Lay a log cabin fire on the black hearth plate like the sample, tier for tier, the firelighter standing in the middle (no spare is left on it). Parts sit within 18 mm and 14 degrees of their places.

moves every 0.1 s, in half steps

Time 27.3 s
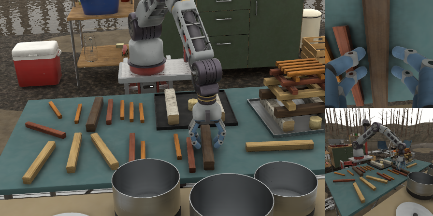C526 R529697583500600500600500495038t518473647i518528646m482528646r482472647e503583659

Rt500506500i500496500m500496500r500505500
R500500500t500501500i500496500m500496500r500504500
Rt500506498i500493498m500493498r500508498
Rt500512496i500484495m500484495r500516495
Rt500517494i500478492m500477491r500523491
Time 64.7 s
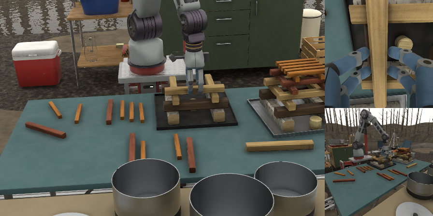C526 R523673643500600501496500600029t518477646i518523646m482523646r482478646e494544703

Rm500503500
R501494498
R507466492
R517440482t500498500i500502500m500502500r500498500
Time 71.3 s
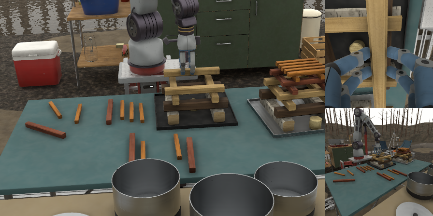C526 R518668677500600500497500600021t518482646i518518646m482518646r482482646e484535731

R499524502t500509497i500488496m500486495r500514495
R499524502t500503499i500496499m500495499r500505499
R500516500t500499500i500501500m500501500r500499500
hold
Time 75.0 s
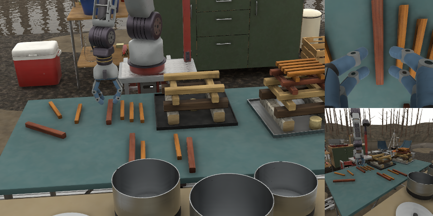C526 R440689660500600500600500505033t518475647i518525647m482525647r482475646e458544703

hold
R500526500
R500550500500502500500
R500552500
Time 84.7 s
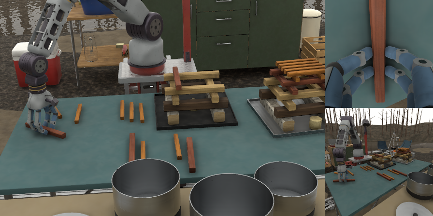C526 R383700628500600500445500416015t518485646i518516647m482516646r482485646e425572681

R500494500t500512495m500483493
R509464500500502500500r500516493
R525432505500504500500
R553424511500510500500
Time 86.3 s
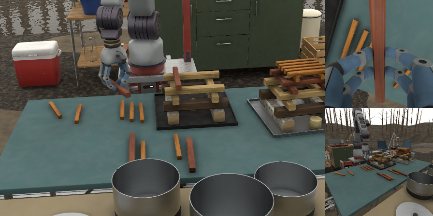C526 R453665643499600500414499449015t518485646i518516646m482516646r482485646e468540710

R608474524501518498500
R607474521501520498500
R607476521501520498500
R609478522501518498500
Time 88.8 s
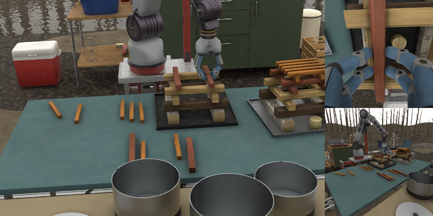C526 R537668660500600501400500496018t518483646i518517647m482518646r482483646e496540716

Ri500501500r500500499
Rt500497500i500503500m500503500r500497500
Rt500494500i500506500m500505500r500494500
Rt500495500i500505500m500505500
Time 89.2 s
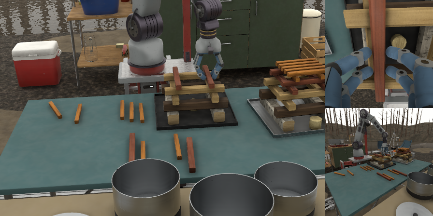C526 R537668660500600500400500496024t518480646i518520647m482520646r482481646e496540716

Ri500503500m500503500
R501494498
R499466493r500499501
R495440481r500500501
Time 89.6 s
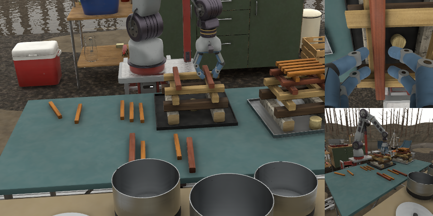C526 R537665660500600501400500496030t518477646i518523647m482523646r482477646e495540717

R485444448
R477468414500502500500
R472488398
R472500395499502502500
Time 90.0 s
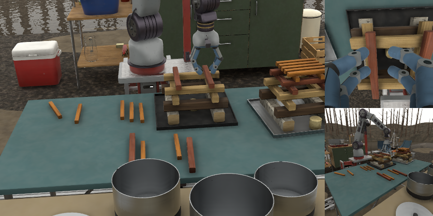C526 R533656644501600501400501497030t518477646i518523647m482523646r482477647e494541712

R472510395499502502500
R473516396
R473520396498502499500
R473524396
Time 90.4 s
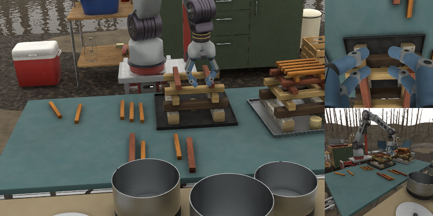C526 R527659622500600501400500498030t518477646i518523647m482523646r482477647e496548696

R472528398
R473532400499502502500
R475536401
R474540403
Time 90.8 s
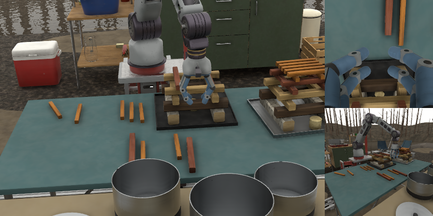C526 R521666600500600501400500499030t518477646i518523647m482523646r482477647e496559679

R475548406498502499500
R476554411
R480564420
R482570433497502501500
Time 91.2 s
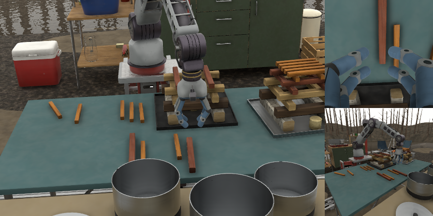C526 R516678581500600501400500500030t518477646i518523647m482523646r482477647e495574663

R488566456
R494552478
R498530492
R499510497500500500500
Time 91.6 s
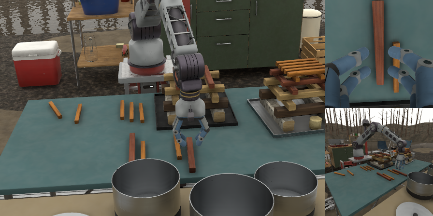C526 R514689574500600500400500501030t518477646i518523647m482523646r482477647e495583656

hold
R502500501
hold
hold
R502524501
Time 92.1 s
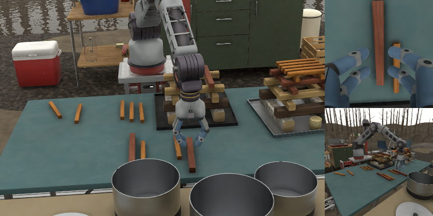C526 R515689574500600500400500501030t518477646i518523647m482523646r482477647e495583656

R503548502
R503554502
R501538503t500501500i500498500m500499500r500503500
R499524502t500505500i500495500m500496500r500506500
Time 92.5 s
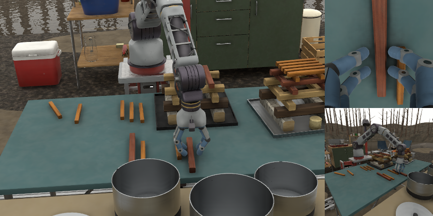C526 R515698575500600500400500501029t518477646i518523647m482523646r482478647e496587654

R500514500
Rt500505500i500495500m500496500r500506500
Rt500505500i500495500m500495500
hold
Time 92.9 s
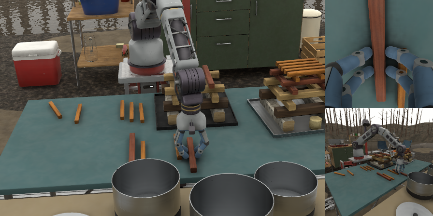C526 R515700575500600500400500501018t518483647i518518647m482519647r482484647e496588653

Rt500501500i500498499m500499500r500502499
Rt500505498i500492497m500493498r500510497
Rt500509496i500485494m500486495r500516494
R500494500t500513494i500481492m500482492r500519491
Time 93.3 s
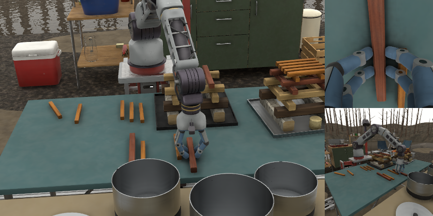C526 R515700575500600500400500501016t518485646i518516646m482517647r482486647e496588653

R499464502500498500500t500512495r500518492
R500432504500492500500
R501414514500480500500
R502414524500468500500
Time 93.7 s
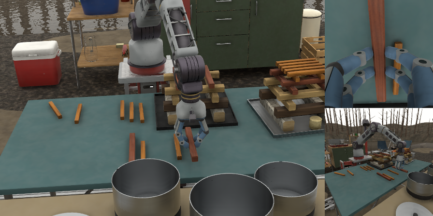C526 R515688576500600500400500494015t518485646i518516646m482517646r482486646e496581658

R504416539500462500500
R503424552500462500500
R503434564500462500500
R505442569502462501500
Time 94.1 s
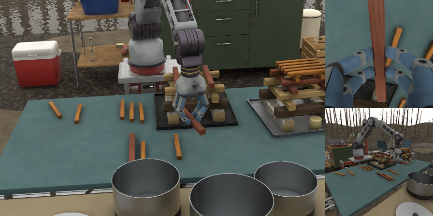C526 R516672587500600499406500467015t518485646i518516646m482517646r482486646e495567669

R505450576502462501500
R505456581502462501500
R506462584500464500500
R506466584501464498500
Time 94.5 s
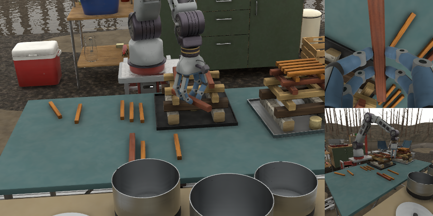C526 R517662604500600499419499442015t518485646i518516646m482517646r482486646e493554684

R506470588503462499500
R506476588502462501500
R507480591502462501500
R507482591500464500500
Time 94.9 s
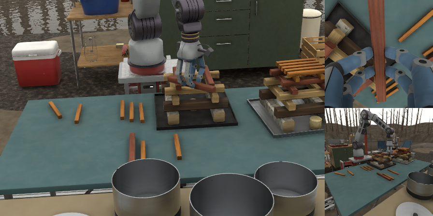C526 R518657623500600500439500421015t518485646i518516646m482517646r482486646e491545699

R507486591500464500500
R507488591502462501500
R505492590503462499500
R507492591503462499500
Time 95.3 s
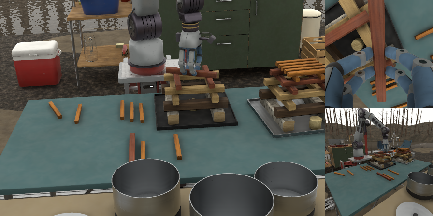C526 R520654642500600500463500407015t518485646i518516646m482517646r482486646e488539715

R507496591500464500500
R507500591500464500500
R506504592502462501500
R506510588502464501500
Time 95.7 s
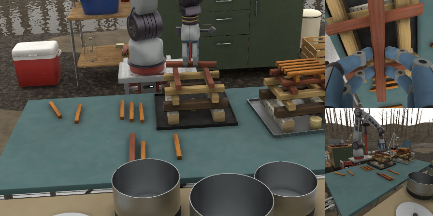C526 R521654662500600500490499401015t518485646i518516646m482517646r482486646e484536729

R506516572501474498500
R504518550501486498500
R502512526502494501500
hold
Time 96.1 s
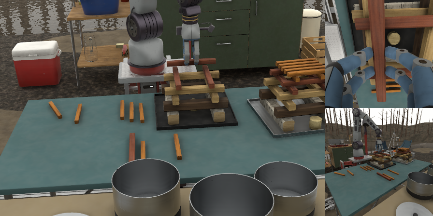C526 R522657674500600500503500400015t518485646i518516646m482517646r482486646e481535735

hold
hold
R499514502501502498500
R501526503500504500500t500508497i500486495m500487495r500513495
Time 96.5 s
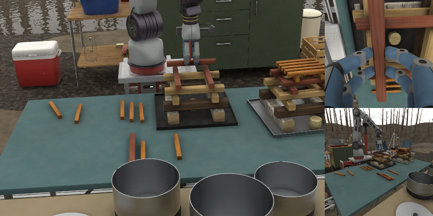C526 R522658674500600500503500400015t518485646i518516646m482517646r482486646e482535734

R499524502500504500500t500503499i500495499m500495499r500504499
R500516500t500499500i500501500m500501500r500499500
hold
Rt500499500
